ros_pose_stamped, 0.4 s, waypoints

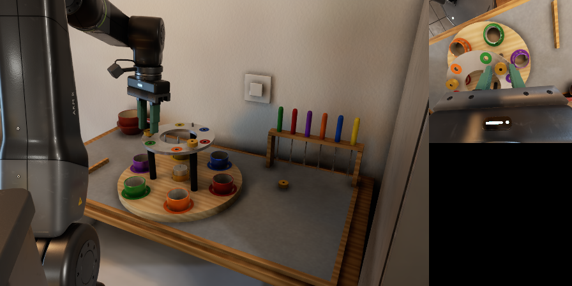R 481 -169 187, -6 9 -99, 82 57 0, 35. Base. Camera -337 -146 511, 88 -21 -42, -23 -97 -1
pose: {position: {x: 0.4807, y: -0.1688, z: 0.1872}, orientation: {x: -0.465, y: -0.884, z: -0.025, w: 0.049}}
gripper: {position: 0.0355}
base: {forward: 0.0000, left: 0.0000, turn_left: 0.000}

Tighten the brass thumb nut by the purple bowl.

pose: {position: {x: 0.4812, y: -0.1687, z: 0.1770}, orientation: {x: -0.372, y: -0.928, z: 0.002, w: 0.001}}
base: {forward: 0.0001, left: 0.0001, turn_left: 0.000}
